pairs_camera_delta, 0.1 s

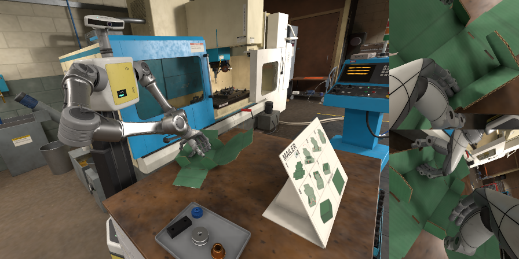R 45 113 911, 55 82 16, 29 -37 88, 32, tips 15 27 134, 25 75 135, 6 75 135, -11 75 131. L -47 145 1102, -28 85 44, -92 -37 14, 42, tips 13 -14 134, 25 -73 135, 6 -73 135, -11 -73 131. Base. Camera 1404, -9 -93 -36

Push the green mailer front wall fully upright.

R: position x=+0 y=+0 z=+0 rotation rx=+0.0 ry=+0.0 rz=+0.0 grip=-1 thumb thumb_x=+0 thumb_y=+0 thumb_z=+0 index index_x=+0 index_y=-1 index_z=+0 middle middle_x=+0 middle_y=+0 middle_z=+0 ring ring_x=+0 ring_y=+0 ring_z=+0 | L: position x=+3 y=+2 z=+0 rotation rx=+0.3 ry=-0.2 rz=+0.4 grip=-3 thumb thumb_x=+0 thumb_y=-2 thumb_z=+0 index index_x=+0 index_y=+4 index_z=+0 middle middle_x=+0 middle_y=-1 middle_z=+0 ring ring_x=+0 ring_y=+5 ring_z=+0 | base forward=+0 left=+0 turn_left=+0.0
